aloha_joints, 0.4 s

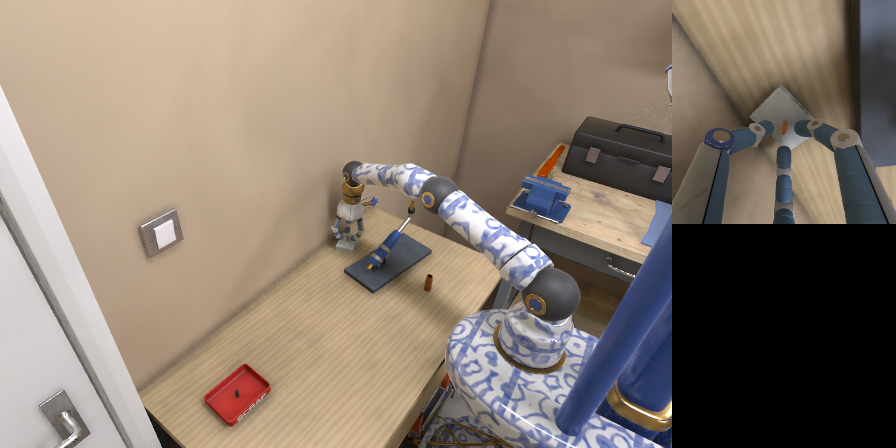R joints 20 71 7 39 -7 65 -136, 698 -198 52, 9 -2 -100, -52 85 -6, 29, tips 0 -22 147, 19 11 147, -20 11 146. Torso joints 546. Base. Camera 67 807 977, 45 -66 -60, -82 -57 1
[0.341, 1.240, 0.119, 0.689, -0.120, 1.128, -2.379, 0.20, 0.000, -0.022, 0.147, 0.019, 0.011, 0.147, -0.020, 0.011, 0.146, 0.546, 0.000, 0.000, 0.000]

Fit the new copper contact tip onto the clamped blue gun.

[0.343, 1.272, 0.119, 0.677, -0.123, 1.109, -2.383, 0.10, 0.000, -0.014, 0.147, 0.012, 0.007, 0.147, -0.014, 0.008, 0.146, 0.546, 0.000, 0.000, 0.000]
